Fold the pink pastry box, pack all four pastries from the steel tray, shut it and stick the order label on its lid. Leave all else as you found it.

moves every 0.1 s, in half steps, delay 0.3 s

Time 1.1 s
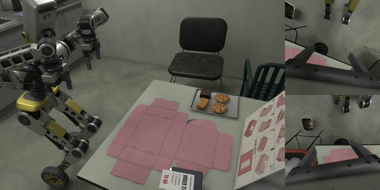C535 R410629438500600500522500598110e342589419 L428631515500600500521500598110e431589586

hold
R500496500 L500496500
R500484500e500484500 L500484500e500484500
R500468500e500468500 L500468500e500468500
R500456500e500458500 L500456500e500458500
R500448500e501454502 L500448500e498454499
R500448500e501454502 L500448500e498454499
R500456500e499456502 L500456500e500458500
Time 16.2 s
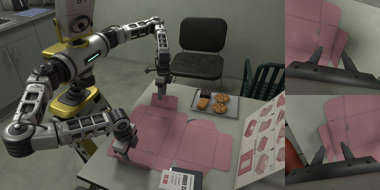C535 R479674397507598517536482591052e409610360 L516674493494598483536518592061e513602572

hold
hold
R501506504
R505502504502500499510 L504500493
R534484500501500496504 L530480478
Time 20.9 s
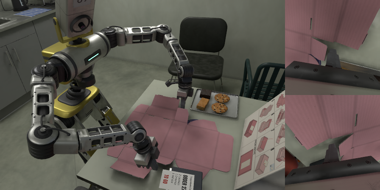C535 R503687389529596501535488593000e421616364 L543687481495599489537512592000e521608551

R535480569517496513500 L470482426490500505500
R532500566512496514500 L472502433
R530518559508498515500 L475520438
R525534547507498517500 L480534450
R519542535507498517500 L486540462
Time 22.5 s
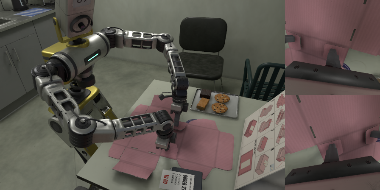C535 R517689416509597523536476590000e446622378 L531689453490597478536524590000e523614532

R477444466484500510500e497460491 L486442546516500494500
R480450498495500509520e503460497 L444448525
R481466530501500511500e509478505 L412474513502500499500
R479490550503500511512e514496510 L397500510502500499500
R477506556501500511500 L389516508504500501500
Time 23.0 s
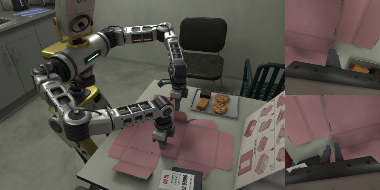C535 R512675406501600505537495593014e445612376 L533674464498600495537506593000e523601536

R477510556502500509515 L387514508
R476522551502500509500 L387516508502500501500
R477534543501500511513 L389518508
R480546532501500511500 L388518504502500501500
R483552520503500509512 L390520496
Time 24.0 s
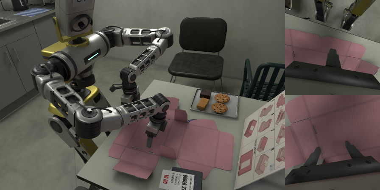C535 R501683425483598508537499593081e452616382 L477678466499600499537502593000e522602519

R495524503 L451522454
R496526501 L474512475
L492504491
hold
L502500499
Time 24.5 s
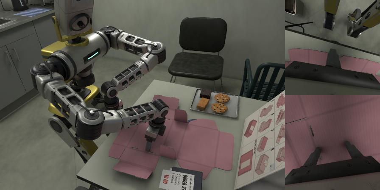C535 R500691426481598507537500593081e452619383 L456686450500600500537500593000e511610494

hold
hold
L504500499
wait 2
L502500499
hold
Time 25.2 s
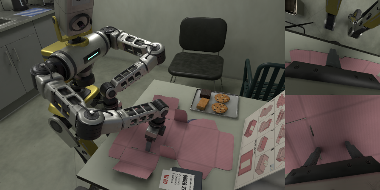C535 R500691426481598507537500593081e452619383 L456687450500600499537500593000e510611493

hold
L506518494502496501500
L511532491
L509532492500498500500
R493526502 L509522492
R489526503 L524512489
R486526506 L543504484499500498500
R484524506 L536504486494498486500
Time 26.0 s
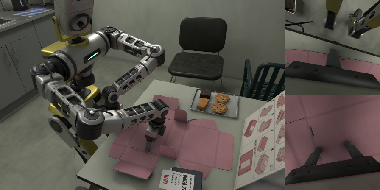C535 R500691426481598507537500593081e452619383 L457691448500600500535500594000e510613492

L536500486487498467500
L526498489485498460500
L524498490484498457500
L519494491484498457500
L515486492484498462500e469500465
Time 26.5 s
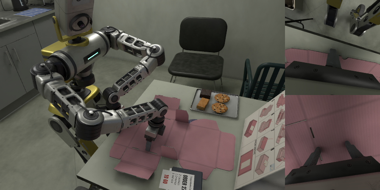C535 R500691426483598506537500593081e451619383 L460692447504600498536500593000e509612491

L517474493e494508494
L519466491499498498500e514496515
L524460490506500514500e530482532
L526456489510500524500e540478546
L529460488510500528500
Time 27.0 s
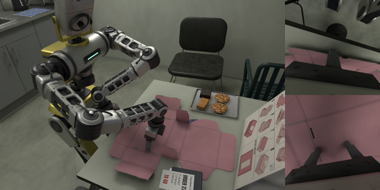C535 R500691426484598506537500593080e452619383 L461689447535593487535500594000e503611483

L525464495510500530500
L499470531510498530500
L473480567510498528500
L474508573507500517500
L494536561
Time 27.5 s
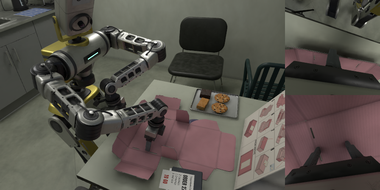C535 R499691426483598506537500593080e451619383 L466679445513599495535500594000e512608494

L505550554
L510548555
L527538569
L545524578
L552500564
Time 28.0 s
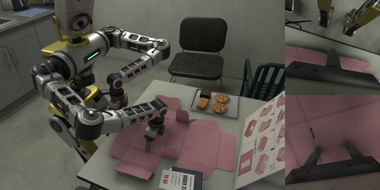C535 R499691426483598506537500593080e451619383 L463683462500600500535500594000e517612506

L553478539
L558458507
L568448483
L576460471
L578480469
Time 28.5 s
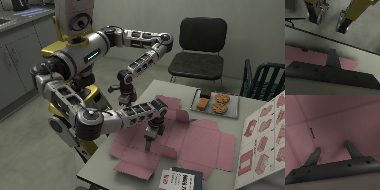C535 R499691426483598506537500593080e451619383 L472687478500600500535500594000e523610527

L573506472
L564524475
L549536482
L536542486
L519542493
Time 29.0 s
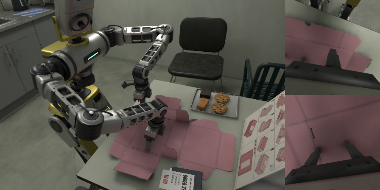C535 R499691426483598506537500593080e451619383 L493678472500600500535500594000e523603534

L507538498
L501522498
L500508500
L500502500
hold
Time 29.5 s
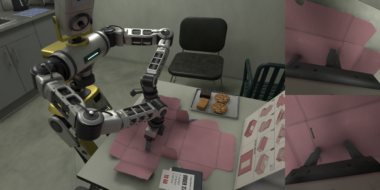C535 R499691426483598506537500593080e451619383 L501688469500600501535500594000e523608533

hold
hold
L500500500
hold
L500500500
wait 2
L476468482e501478477
L450436464
L428436455
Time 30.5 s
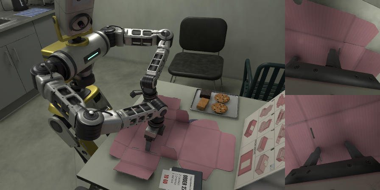C535 R499691426483598506537500593080e451619383 L500690469500600500535500594000e523609533

L418458454
L408482453
L403500454
L403510456
L409518456
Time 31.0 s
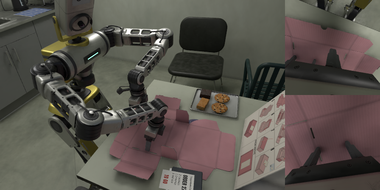C535 R499691426483598506537500593080e451619383 L486678461500600500535500594000e522603520

L429530464
L453540475
L474536484
L486524490
hold
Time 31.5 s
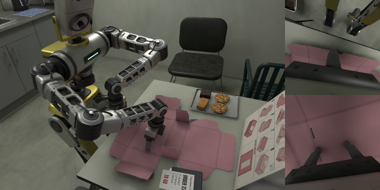C535 R499691426483598506537500593080e451619383 L461682449500600501535499594000e513608497

L500504500
hold
hold
R486526504 L502518499500502500500
L504534499
L504532499
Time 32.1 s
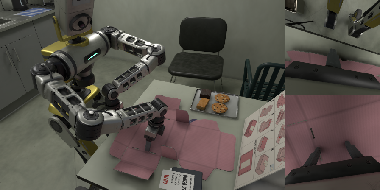C535 R499691426483598506537500593080e451619383 L458687447500600500535500594000e510612493

L507522496
L524510489
L543506484499500498500
L540504485494498486500
L535502488488498469500
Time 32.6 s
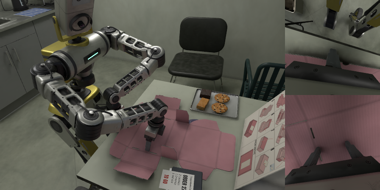C535 R499691426483598506537500593080e451619383 L459692447500600500536500593000e510615493

R486526504 L526500489486498462500
L521498492485498460500
L509494497486500462500
L500488500487500467500e467500463
L498476499e489506488
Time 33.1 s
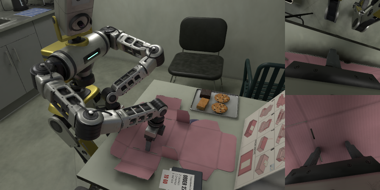C535 R499691426483598506537500593080e451619383 L463692446516599494536500593000e508612490

L504468499499500502500e512500514
L514462496507500519500e529490534
L517458493512500529500
L519460491514500531500
L518464497512500531500
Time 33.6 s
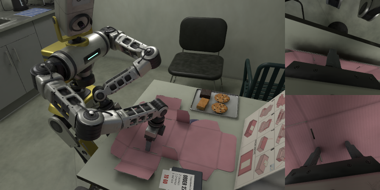C535 R499691426483598506537500593080e452619383 L464687445535593486535500593000e505612486

L497470530512500531500
L473480567510500528500
L475508574507500519500
L494536561
L505552554
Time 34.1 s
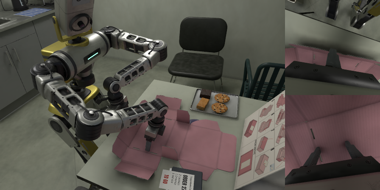C535 R499691426483598506537500593080e452619383 L467677447509600497536500593000e513609498

L508550555
L527538569
L545524578
L554500564
L554478537
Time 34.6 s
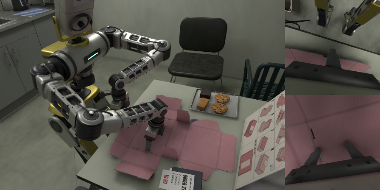C535 R499691426483598506537500593080e452619383 L464684463500600500536500593000e518614510

L561458506
R486526504503500505500 L570450484
L583460469
L589482462
L584506465
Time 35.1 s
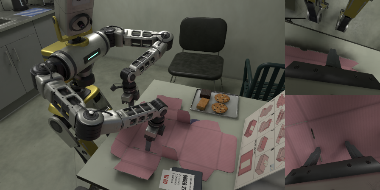C535 R499691426483598506537500593080e452619383 L477683478499600500536500593000e523609530

L573528472
L554540479
R487526502 L541544483
L524544489
L512542493
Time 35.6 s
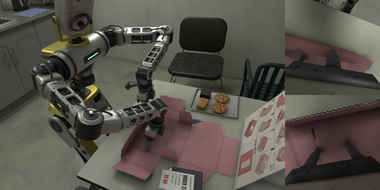C535 R499691426483598506538500593080e452619383 L496680471500600500536500593000e523605534

L507540496
hold
hold
hold
hold
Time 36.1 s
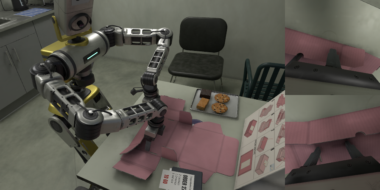C535 R499691426484598506537500593080e452619383 L502686469501600500536500593000e523608534

hold
hold
R490488499
R494450494504498507490
R517422478505500506500
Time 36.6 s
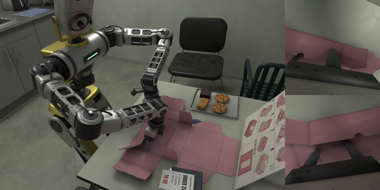C535 R499691426483598506537500593080e452619383 L502686469502600499536500593000e523608533

R532424464504500507484
R540434451502498507500
R545442449502498507489
R553456443504498507500
R558474440504498507494
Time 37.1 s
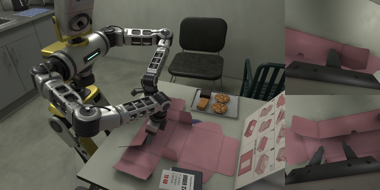C535 R501678422479597508537500593061e452613381 L502687468502600500536500593000e523608533

R551498449502500507500
R541514462500500506500
R523516478
hold
R502504499
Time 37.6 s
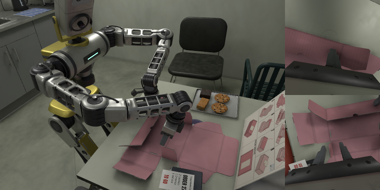C535 R514668408473595511536499593044e459609389 L502687468502600500536500593000e523608533

hold
hold
hold
R502504499
hold
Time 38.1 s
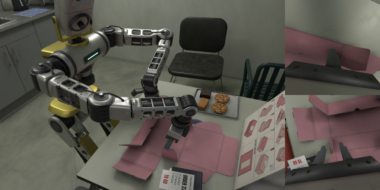C535 R517669405471595511536500593044e462609393 L502687468502600500536500593000e523608533

hold
hold
hold
hold
hold
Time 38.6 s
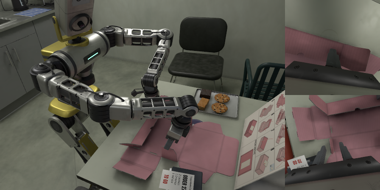C535 R517669405471595511536500593044e462609393 L502687468502600499536500593000e523608533

hold
hold
hold
hold
hold
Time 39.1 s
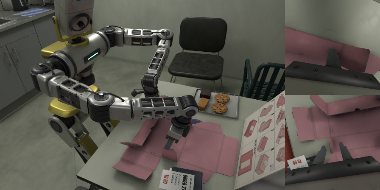C535 R517670405471595511536500593044e462609393 L503687468502600499536500593000e523609533

R502530492500506500490
R502554488500512500480
R498550491500510500500
R499528498
R500512500
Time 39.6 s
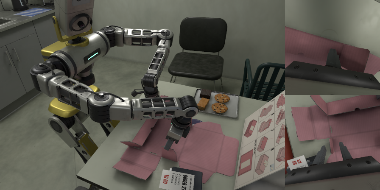C535 R517670405471595511536500593044e462610393 L503687468502600499536500593000e523609533

hold
hold
R500500500500500500476
hold
hold
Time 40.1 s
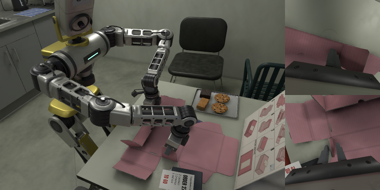C535 R517679404472595512541500591024e461614393 L503688468502600499536500593000e523609533

hold
hold
R496500501493500488500
R488500505487500473500
R484500506485498466500
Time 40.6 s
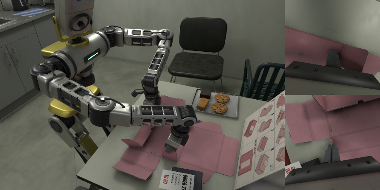C535 R517679404472595513541500591003e461614393 L503688468502600499536500593000e523609533

R481500507485498466500
R479504508485500466500
R476506510485500466500
R476510510485498468500
R476514510485498468500
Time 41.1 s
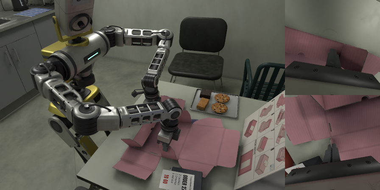C535 R514677405495600502541500591003e450611379 L503688468502600499536500593000e523609533

R476516511485500468500
R474520511485500468500
R474524511486498471500
R474526511487498473500
R466538515497498495500
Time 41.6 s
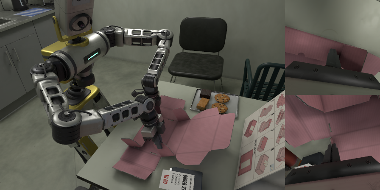C535 R509677407530595486542500591003e438610370 L503688468502600499536500593000e523609533

R456550520510498524500
R456560522517498541500
R459566519520500546500
R469560514520500544500
R481548509519498541500
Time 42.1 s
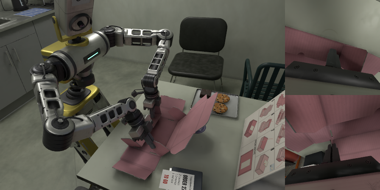C535 R502680410544587480541500591003e433614368 L503688468502600499535500593000e523609533

R490536505509498519500
R496528501497500491500
R496526501496500486500e492508498
R498520499
hold
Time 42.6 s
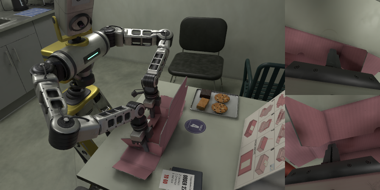C535 R496688413518598491541500591003e436615370 L503688468502600499535500593000e523609533

hold
R500520500 L497482503503506505500e501484502
R500526500 L493454508503512505500e503464511
R498526499 L469448518501510502500
L441462530500504500500
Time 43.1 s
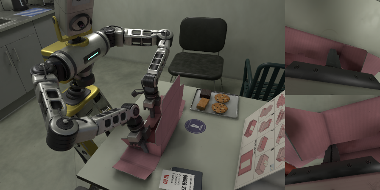C535 R496690413527595487542500591003e435615369 L503688468502600499536500593000e523609533

L440496547
L458526556
L477552556
L494562548
L530544551
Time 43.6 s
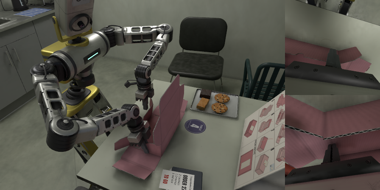C535 R496691413528595488542500591003e435616369 L494678474500600499541500591000e523603537

L569518554
L586504526498500501500
L581502487495500503500
L566500455490500505500e503492489
L551498436485500508500
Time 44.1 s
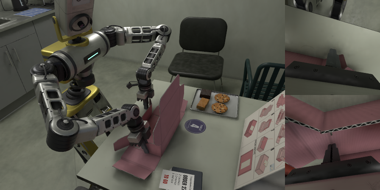C535 R496691413528595488542500591003e435616369 L497690490500600500541500591000e521608552

L528498423486500510500
R498522501501498504500 L504500418493500515500
L480502423507502519500
L462502434516502522500
L451500454520502517500
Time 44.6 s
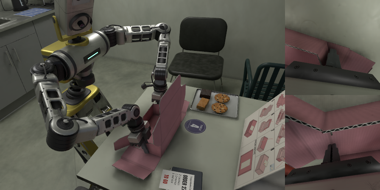C535 R496691413527596488542500591003e435616370 L512690479494599490540511591000e521607550

L450500472518502510500
L456502487512502502500
L464504495509500498500
L479502500505500497500
L491502502
